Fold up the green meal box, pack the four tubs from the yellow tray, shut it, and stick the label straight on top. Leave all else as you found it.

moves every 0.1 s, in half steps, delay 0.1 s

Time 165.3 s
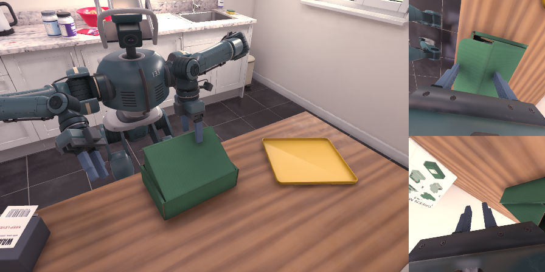C537 R440614357551556435532558575025e338593403 L497618408509599486552484416073e533567478

L504506493477500486500e502484518
L504508493473500485496e501482522
L504508493472502482500
L506508494472500482496
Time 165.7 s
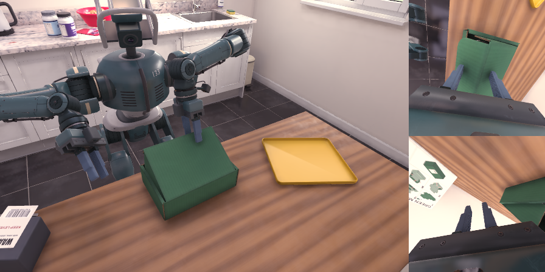C537 R440614357551556435532558575025e338593403 L497619406517594472549467420058e533564481

L506506494470500482500
L506506494470500482496
L507504492470500482500
L507506492470500482495
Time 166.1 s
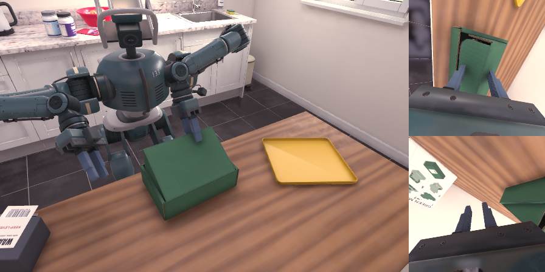C537 R440614357551556435532558575025e338593403 L498620405529583453543445429051e533562484

L505506491472500482500
L504506493475500485496
L504504495480500489500
L503504497486500491500
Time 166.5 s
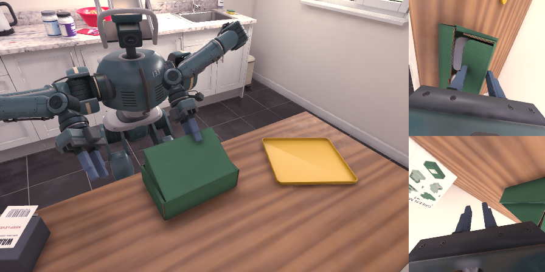C537 R440614357551556435532558575025e338593403 L499620404538568438536427442043e532560485

hold
L501502498
hold
L501502498500500500497
L501502498500500500508e496494501
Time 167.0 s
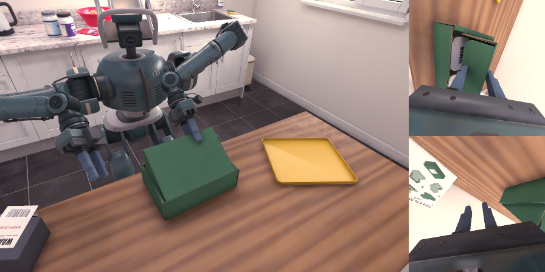C537 R440614357551556435532558575025e338593403 L499621403540563433533422447043e531560484

hold
hold
hold
L501502498500500500490
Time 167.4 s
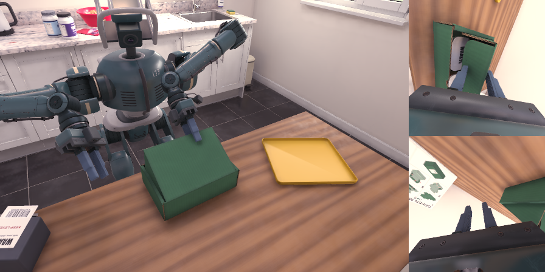C537 R440614357551556435532558575025e338593403 L499621403541563433533422447042e530559484

hold
hold
L500502500502500501508
hold
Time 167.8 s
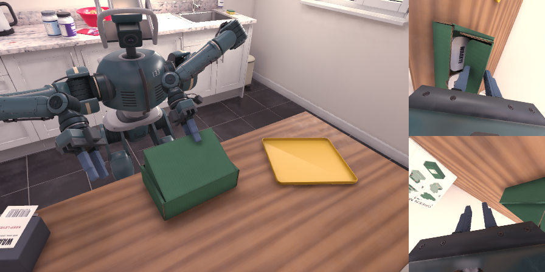C537 R440614357551556435532558575025e338593403 L499621403541562433533422447033e530559484

hold
L500500500
hold
L500504500495500496500
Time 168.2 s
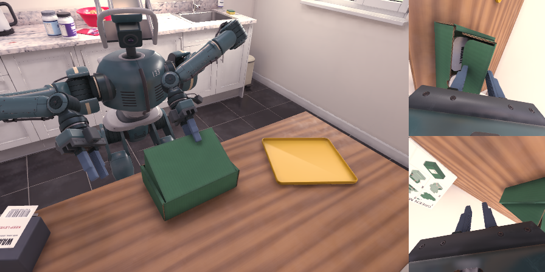C537 R440614357551556435532558575025e338593403 L499621403540563434533422446042e530559484

L502510501486502491500
L501516504487502494500
L499520508
L499518508513500506500
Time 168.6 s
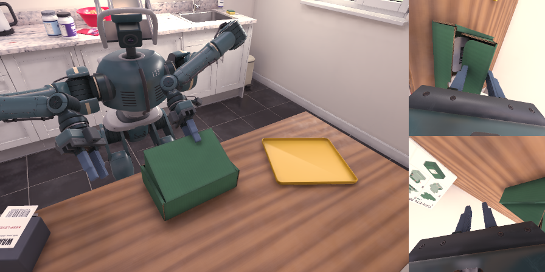C537 R440614357551556435532558575025e338593403 L499622404542557429529418451042e530559483

L497514509530498517503
L497506508540498524500
L496504507542500525500
L493504508544500527500
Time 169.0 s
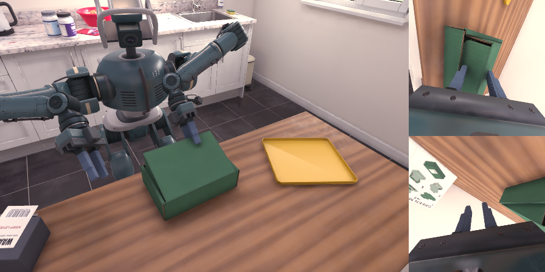C537 R440614357551556435532558575025e338593403 L498625406536572440537430439046e532560484

L490506511544500527506
L489514515542500527500e506520483
L489522515539502524505e503522480
L489532513532502519500
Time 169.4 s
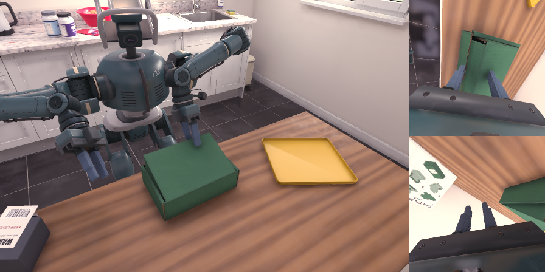C537 R440614357551556435532558575025e338593403 L497626408521591465547459422052e534564482

L492538510521500511500
L496538507513500506500
L497532503
L499520502
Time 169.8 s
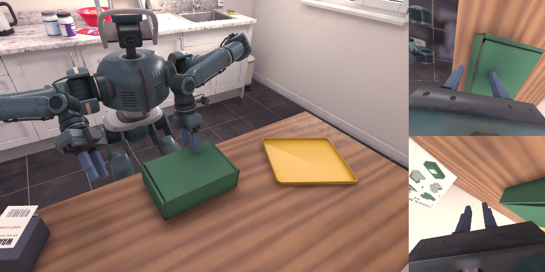C537 R440614357551556435532558575025e338593403 L495633410512597480550476417057e535569479

hold
L500506500
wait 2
L499496504
L496482505
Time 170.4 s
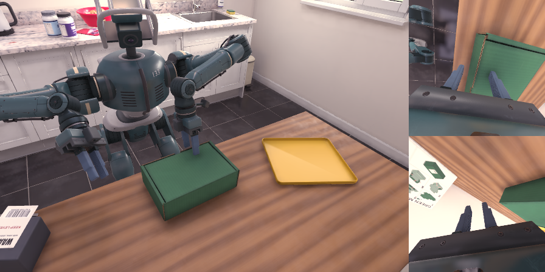C537 R440614357551556435532558575025e338593403 L495635410512597480550476417057e535569478

L495460509
L493444508
L495450509
L496466507
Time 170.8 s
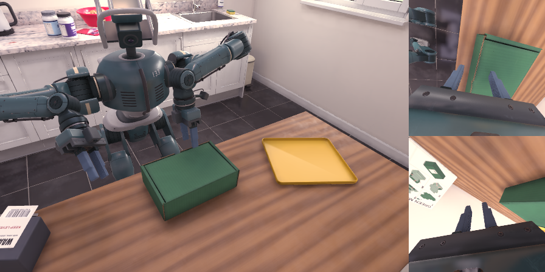C537 R440614357551556435532558575025e338593403 L494626412512597480550477416057e535567480

L499484504
hold
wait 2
L500500500 E508500
E526500
